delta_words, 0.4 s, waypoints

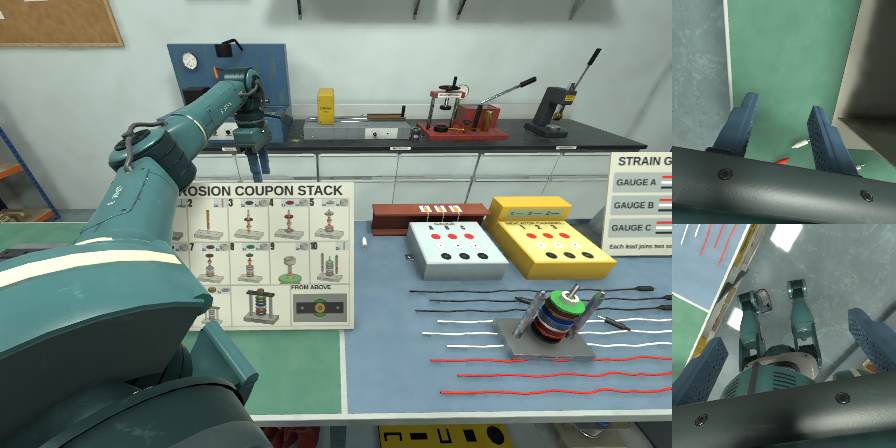R 292 50 55, 0 100 0, 72 0 -69, 110. L -192 287 657, 5 100 -2, -13 -1 -99, 46. Base. Head 44 34. Camera 500, 0 56 83, 100 0 0

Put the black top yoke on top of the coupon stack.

R right 0 L left 146 near 19 cw 3 tipleft 3 B500500500
